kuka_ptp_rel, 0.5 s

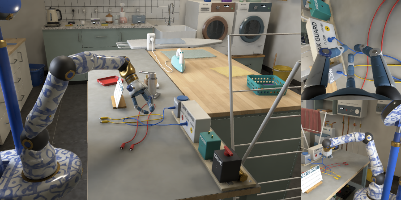R joints 19 23 62 95 -65 83 -74, 554 71 102, 44 -53 -72, -45 56 -69, 20, tips 0 -18 147, 15 9 147, -15 9 146. Torso joints 333. Base. Camera 390 -1007 634, 14 90 -41, 99 -15 2

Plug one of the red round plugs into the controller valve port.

PTP_REL {A1 -1.47, A2 4.27, A3 -6.37, A4 -5.21, A5 6.12, A6 13.58, A7 16.76}
